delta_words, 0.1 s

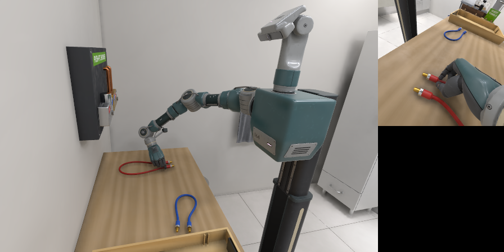R -105 623 1003, 33 94 13, 36 0 -93, 0, tips 16 40 121, 16 60 123, 7 44 65, -9 40 58, -21 40 53. Base. Camera 635, 2 34 94, 100 -6 0

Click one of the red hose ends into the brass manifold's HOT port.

R up 1 near 1 ccw 1t507543468i511453466m500501498r499501498l500501499 B500500500
